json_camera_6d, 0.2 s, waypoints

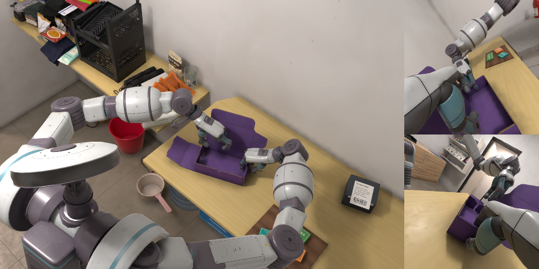R 190 147 1891, -26 50 83, -90 -43 -2, 0, tips 22 43 153, 25 69 153, 9 57 76. L 57 52 1855, 15 67 72, -93 -15 33, 34, tips 23 -21 139, 23 -97 141, 8 -54 93. Base. Camera 2486, 3 -63 -77
{"right": {"position": [0.190, 0.147, 1.891], "rotation": [-0.346, 0.750, -0.564, -0.902, -0.431, -0.018], "gripper": 0.000, "thumb": [0.022, 0.043, 0.153], "index": [0.025, 0.069, 0.153], "middle": [0.009, 0.057, 0.076]}, "left": {"position": [0.057, 0.052, 1.855], "rotation": [-0.334, 0.724, -0.604, -0.930, -0.151, 0.334], "gripper": 0.034, "thumb": [0.023, -0.021, 0.139], "index": [0.023, -0.097, 0.141], "middle": [0.008, -0.054, 0.093]}, "base": [0.000, 0.000, 0.000]}

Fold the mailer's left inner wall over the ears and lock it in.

{"right": {"position": [0.188, 0.157, 1.902], "rotation": [-0.345, 0.739, -0.579, -0.901, -0.433, -0.016], "gripper": 0.000, "thumb": [0.022, 0.051, 0.150], "index": [0.026, 0.064, 0.152], "middle": [0.009, 0.056, 0.078]}, "left": {"position": [0.053, 0.058, 1.868], "rotation": [-0.333, 0.725, -0.603, -0.930, -0.147, 0.336], "gripper": 0.034, "thumb": [0.023, -0.021, 0.139], "index": [0.023, -0.096, 0.141], "middle": [0.008, -0.054, 0.094]}, "base": [0.000, 0.000, 0.000]}
